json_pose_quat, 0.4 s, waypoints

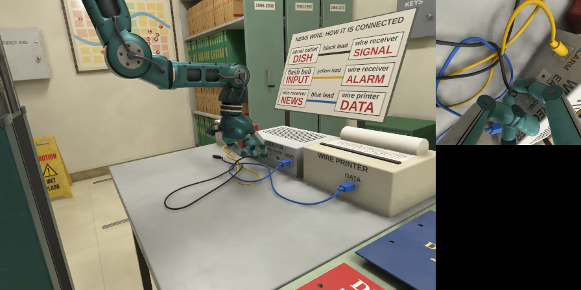R 467 -13 39, 50 0 -87, 87 0 50, 26, tips 0 29 106, 15 9 153, -15 8 153. Base. Camera 40 -635 298, 43 86 -27, 88 -47 -8
{"arm": {"position": [0.467, -0.013, 0.039], "rotation": [0.182, 0.683, 0.684, 0.182], "gripper": 0.026, "thumb": [0.000, 0.029, 0.106], "index": [0.015, 0.009, 0.153], "middle": [-0.015, 0.008, 0.153]}, "base": [0.000, 0.000, 0.000]}

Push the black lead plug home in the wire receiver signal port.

{"arm": {"position": [0.466, -0.013, 0.040], "gripper": 0.002, "index": [-0.003, -0.002, 0.141], "middle": [0.004, -0.003, 0.140]}}
